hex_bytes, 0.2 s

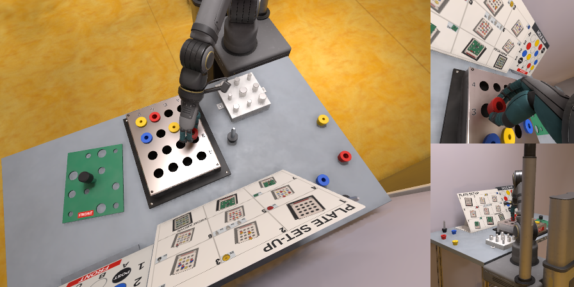R -74 563 262, -1 100 0, -36 0 -93, 28, tips 13 19 104, 18 60 105, 3 60 105. Base. Camera 660, -1 93 37, 100 1 0

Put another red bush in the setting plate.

81480588E800800800D53800800800800800800800800800800800800
